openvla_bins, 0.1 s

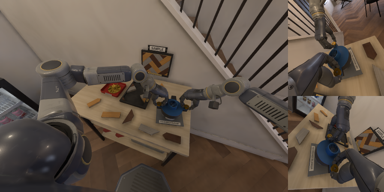R 242 59 547, 1 68 73, -75 -48 45, 21, tips 15 27 125, 24 62 126, 7 65 125, -10 43 56, -22 42 50. L 90 45 562, 0 68 73, -100 7 -6, 21, tips 16 -28 124, 24 -63 125, 7 -64 125, -10 -43 56, -22 -42 51. Base. Head 20 47. Camera 557, 0 -68 -73

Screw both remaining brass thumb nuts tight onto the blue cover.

128 128 128 128 146 148 16 128 128 128 128 128 128 128 128 128 128 128 128 128 128 128 128 128 128 128 146 148 17 128 128 128 128 128 128 128 128 128 128 128 128 128 128 128 128 128 128 128 128
